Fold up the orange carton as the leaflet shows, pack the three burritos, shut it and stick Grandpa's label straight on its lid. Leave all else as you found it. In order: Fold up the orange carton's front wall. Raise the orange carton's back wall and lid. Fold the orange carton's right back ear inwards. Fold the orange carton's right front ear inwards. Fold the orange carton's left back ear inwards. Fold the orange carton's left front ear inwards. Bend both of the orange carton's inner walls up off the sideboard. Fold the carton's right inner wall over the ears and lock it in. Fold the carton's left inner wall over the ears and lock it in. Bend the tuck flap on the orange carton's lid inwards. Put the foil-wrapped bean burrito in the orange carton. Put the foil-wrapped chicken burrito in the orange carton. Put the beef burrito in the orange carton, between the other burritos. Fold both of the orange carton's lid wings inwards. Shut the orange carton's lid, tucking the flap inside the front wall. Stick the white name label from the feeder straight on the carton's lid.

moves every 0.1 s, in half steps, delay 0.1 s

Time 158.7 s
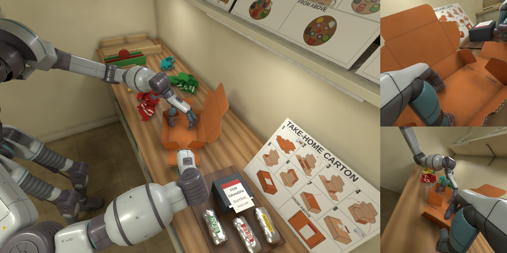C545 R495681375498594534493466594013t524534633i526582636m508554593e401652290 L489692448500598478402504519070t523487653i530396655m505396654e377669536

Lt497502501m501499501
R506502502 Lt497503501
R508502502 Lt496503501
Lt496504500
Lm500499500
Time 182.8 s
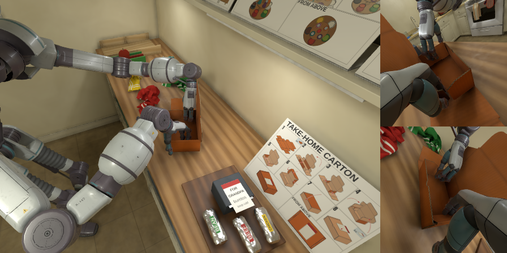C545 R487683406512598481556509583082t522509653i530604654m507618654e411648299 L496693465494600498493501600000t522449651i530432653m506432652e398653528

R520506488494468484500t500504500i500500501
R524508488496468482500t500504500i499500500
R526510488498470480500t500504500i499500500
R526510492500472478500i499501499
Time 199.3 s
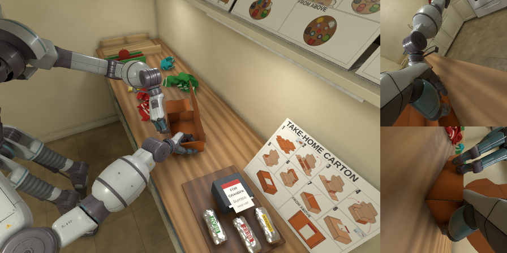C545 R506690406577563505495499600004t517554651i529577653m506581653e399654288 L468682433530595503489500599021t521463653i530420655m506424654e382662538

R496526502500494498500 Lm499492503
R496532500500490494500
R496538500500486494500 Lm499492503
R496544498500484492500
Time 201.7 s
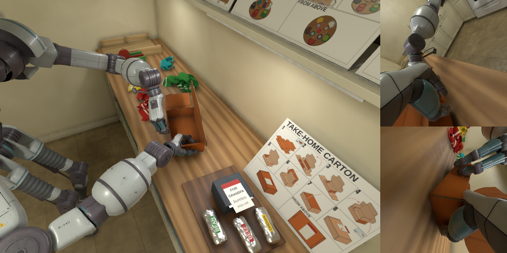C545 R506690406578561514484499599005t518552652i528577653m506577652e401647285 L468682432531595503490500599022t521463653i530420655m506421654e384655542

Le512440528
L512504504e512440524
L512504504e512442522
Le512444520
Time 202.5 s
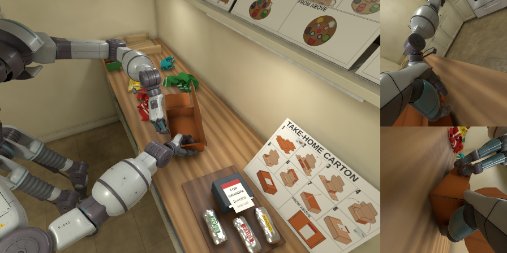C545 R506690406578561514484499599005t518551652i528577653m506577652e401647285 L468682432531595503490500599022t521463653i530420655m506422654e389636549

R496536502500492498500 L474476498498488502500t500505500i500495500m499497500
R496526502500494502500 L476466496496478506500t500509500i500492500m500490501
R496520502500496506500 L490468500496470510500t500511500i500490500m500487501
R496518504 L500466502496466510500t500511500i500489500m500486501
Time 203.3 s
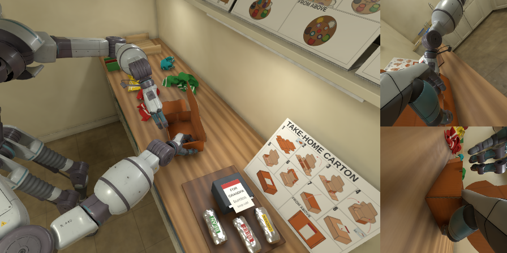C545 R506690406574566514483498599004t517554651i529577653m506580652e402644285 L463669433518598508454502589058t521481653i530403655m505402655e388632551

L510478508496464510500e510490496
L512484508498464512500e514488492
L514488508498464512500
L516494508498464512500
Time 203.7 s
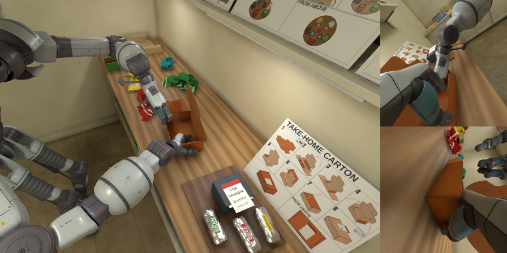C545 R506690406574565514483498598004t517554651i529577653m506580652e402644285 L464664435508599508432500573059t521482653i530402655m505401655e390630550

L516498508498464514500
L516500510498466514500
Rm500496499 L518500512498466512500
Rt509521492 L520502512498464512500
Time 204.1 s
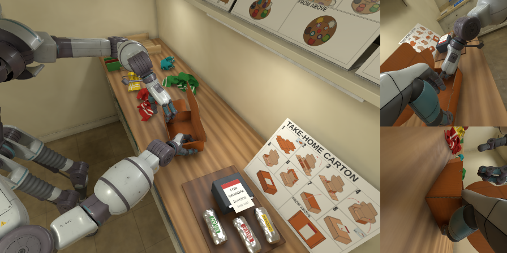C545 R506690406574565514483498598004t517554651i529577653m506580652e402644285 L467663437497600507416494554060t521482653i530402655m505401655e393630547

L522504510498464514500
L524506512500466514500
R498518502500498500500 L524506512500466514500e518494484
L522506512498464514500e516494486
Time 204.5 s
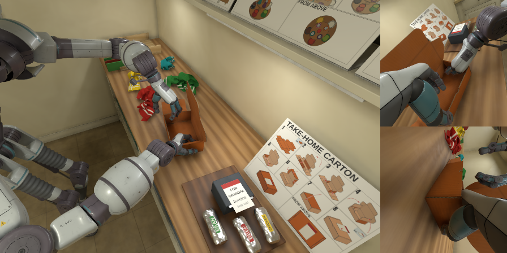C545 R506690406574565514483498598004t517554651i529577654m506580652e402644285 L470663439486599503406485531060t521482653i530402655m505401655e396631544

L522506514498464512500
L522506514500464512500
L522504512500468512500
R498518500 L514504506500480508500
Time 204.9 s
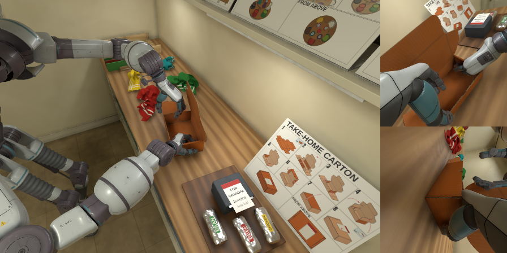C545 R506690406574565514483498599004t517554651i529577654m506580652e402644285 L474664442477597497403477506060t521482653i530402655m505401655e400630541

L506504504
hold
hold
hold
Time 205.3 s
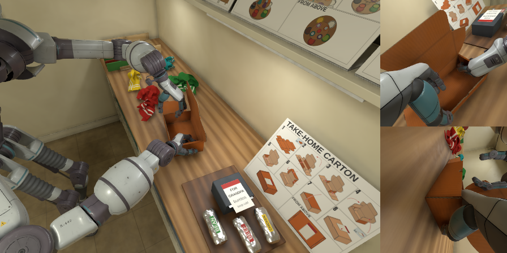C545 R506690406574565514483498598004t517554651i529577654m506580652e402644285 L475664442475597495403475500060t521482653i530402655m505401655e401630539

hold
L504504498
L506504498
hold
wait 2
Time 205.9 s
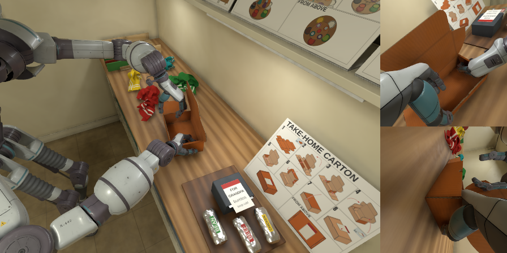C545 R506690406574565514483498598004t517554651i529577654m506580652e402644285 L476664442475597495403475500060t521482653i530402655m505401655e401630539

L498536496500496502500
L494568492500492502500
L492588490500492500500e486538500
Rt508521491 L494580492500492498500e486532500
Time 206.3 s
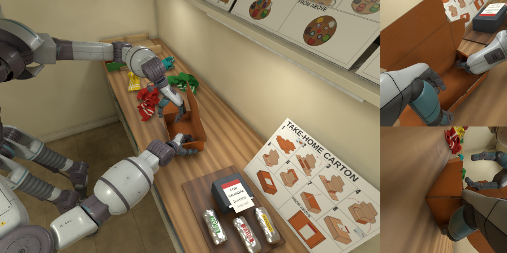C545 R506690406574565514483498598004t517554651i529577654m506580652e402644285 L474673441474596494404474497060t521482653i530402655m505401655e400634538

L500570496
L506556500
L514546502
L516540504
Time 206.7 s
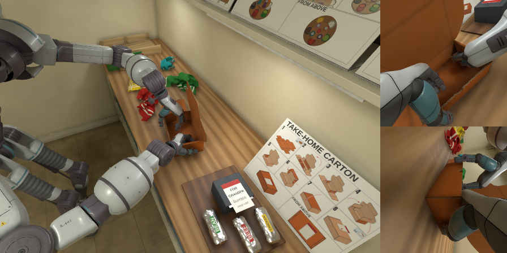C545 R506690406574565514483498598004t517554651i529577654m506580652e402644285 L474686440475597494403474494060t521482653i530402655m505401655e398640538

L512538502
L506534502
L502528502
L500526502500500504500i500497500
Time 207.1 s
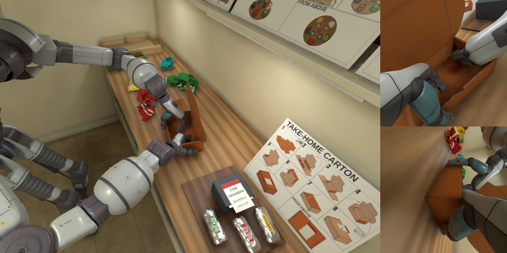C545 R506690406574565514483498599004t517554651i529577654m506580652e402644285 L477691441477597494403476494058t521483653i530405654m505404654e397642537

Li500496500
Li500495500m501496501
L498524500i500494501m501495502
R498518502498492502500 L498526500i500493501m501494502
R498518500498484502500 L498530500
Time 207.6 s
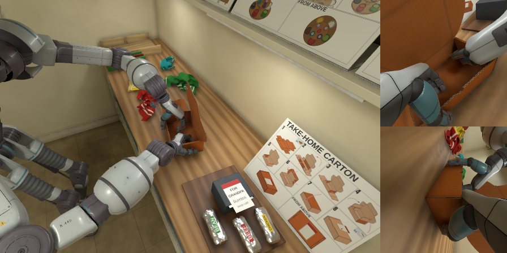C545 R506690406574565514483498598004t516554651i529577654m506580652e402644285 L477691441477597494403477494058t521483653i530405654m506405653e397643537

R496516500498482502500 L498534500i500492501m500493502
R496516500498482504500 L498536500
Lt500498499i500490501m501492502
Re500496498 Lm501491503
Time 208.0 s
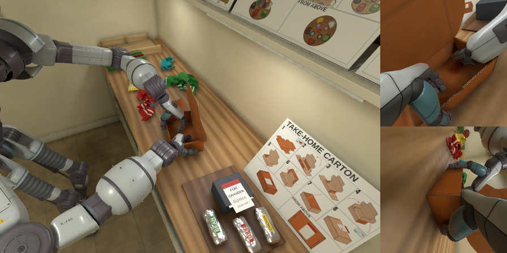C545 R506690406572567519475500597004t517553651i529577654m506578652e404641285 L477691441478597493403478494057t521483653i530406654m506405653e396643537

L498536502i500489501m501490503
Lt500499500i500488501m501489503
R496518502502492500500 Li499487502
R496524502502492496500 Lt500500501m501488504
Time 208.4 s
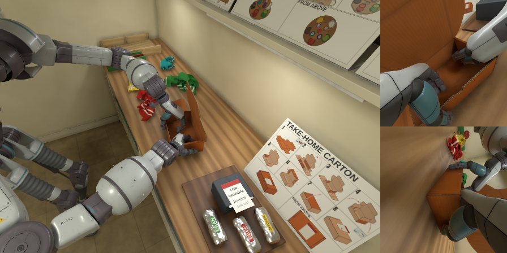C545 R506690406572567519474500597004t516553651i529577654m506578652e405640285 L477691441479598494403478494056t521481653i530405654m506405653e396643538

R494530502504492490500 Li499486502m501487504
R494538500504492486500 Li500485501
R494544500506492484500 Lt500501500m501487503
R492550500506492480500m500498499 Li500485500
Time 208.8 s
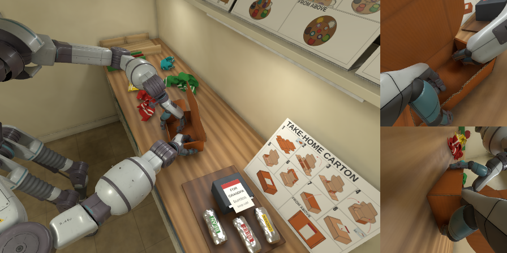C545 R506690406574565519475500597004t517553651i529577654m506578652e404641285 L476691441479598494402479494057t521481653i530404655m506403654e396643538

R492552500508490476500
R492554502508488470500 Li499485500m500487503
R492556500510490470500 Li499485500
R488560500516494480500t504523490 L506540502
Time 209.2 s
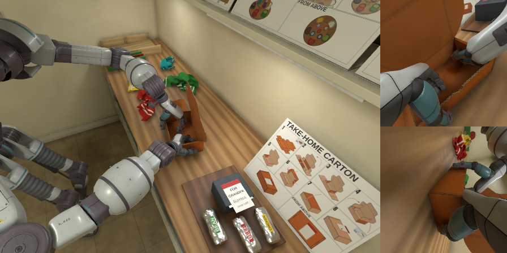C545 R506689406579559519473506596004t522553652i529577654m506578652e403642285 L476690441479598494402479495060t521482653i530402655m506401654e396643537

R486564500
R484566500t499523490i500485495m500497500
hold
R484568500 Li500486499
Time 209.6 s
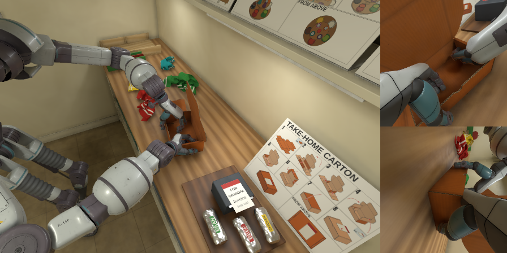C545 R507688406580556519473506596004t526553652i530577654m506577652e403643285 L476690441479598494402479495060t521482653i530402655m506401654e396643538

R484570498
hold
Li500488500m500488504
Li500489500
